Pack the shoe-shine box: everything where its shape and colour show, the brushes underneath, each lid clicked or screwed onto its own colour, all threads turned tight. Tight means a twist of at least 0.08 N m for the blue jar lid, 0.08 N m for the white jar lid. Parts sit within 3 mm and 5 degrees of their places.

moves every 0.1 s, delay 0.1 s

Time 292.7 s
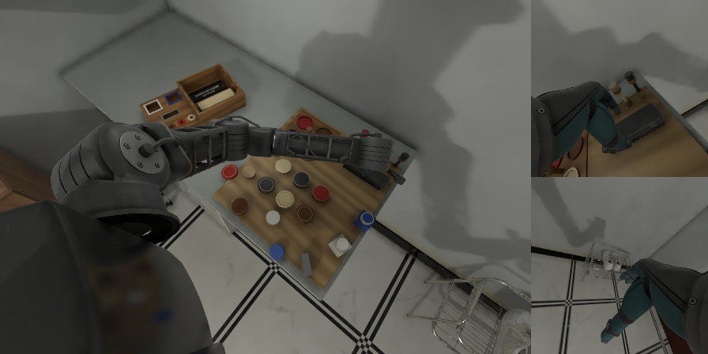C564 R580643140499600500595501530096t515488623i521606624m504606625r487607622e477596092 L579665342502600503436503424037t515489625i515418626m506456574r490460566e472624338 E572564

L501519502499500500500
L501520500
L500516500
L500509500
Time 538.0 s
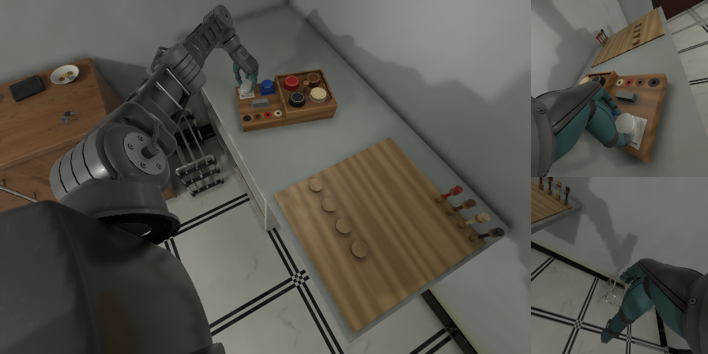C564 R586645141499600500595501530096t515488623i521606624m504606625r487607622e483598092 L483666431500600500415500553026t515483624i514429625m507456569r490458562e452596362 E572564

Lt497484498
Lt496484497i504515496
Lt496483497i505515496
Lt495482497i505516495
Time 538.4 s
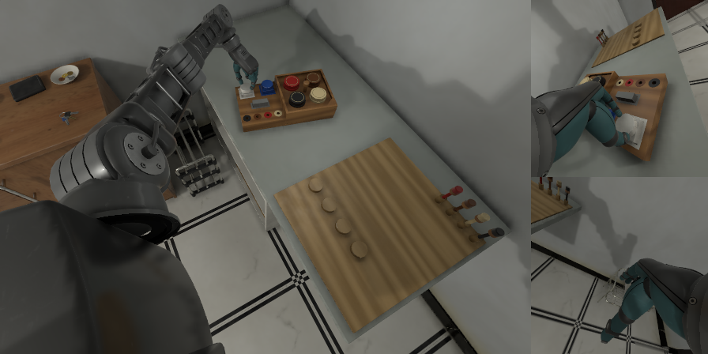C564 R586645141499600500595501530096t515488623i521606624m504606625r487607622e483598092 L484666431500600500415500553021t512480624i517432625m507456569r490458562e452596362 E572564

Lt496481497i505516495
Lt497481498i503517495
Lt499481499i501517496
Li499514497
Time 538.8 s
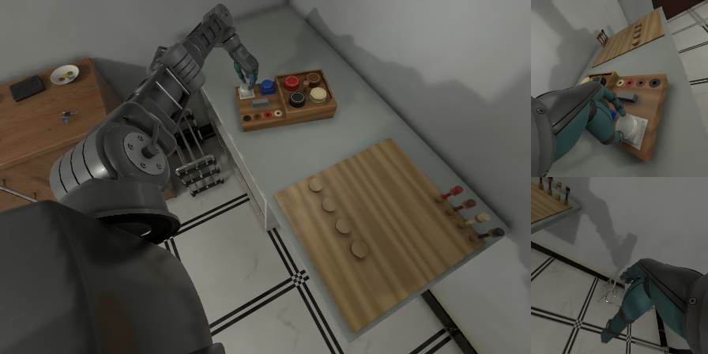C564 R586645141499600500595501530096t515488623i521606624m504606625r487607622e483598092 L484665431500600500415500553010t503471623i526437624m507456569r490458562e452596362 E572564

Lt494504501i506499501
Lt493508500i506496500
Lt493510500i506494501
Lt498512500i501491501
